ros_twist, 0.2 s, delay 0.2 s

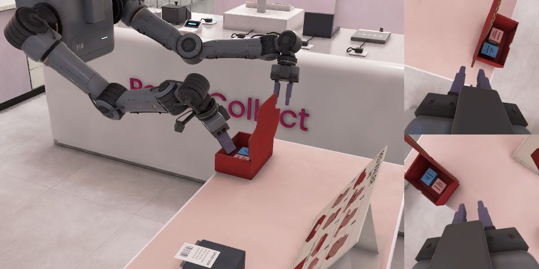R 677 -167 177, 32 38 -87, 74 -68 -3, 30. L 712 217 184, 7 -46 -88, -99 -16 0, 30. Base. Camera 1168 -1314 795, -40 81 -43, 89 45 1

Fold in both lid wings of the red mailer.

right_twist: {linear: {x: 0.040, y: 0.079, z: 0.013}, angular: {x: -0.05, y: -0.01, z: 0.75}}
right_gripper: {position: 0.030}
left_twist: {linear: {x: 0.000, y: 0.000, z: 0.000}, angular: {x: 0.00, y: 0.00, z: 0.00}}
left_gripper: {position: 0.030}
cmd_vel: {linear: {x: 0.000, y: 0.000}, angular: {z: 0.00}}
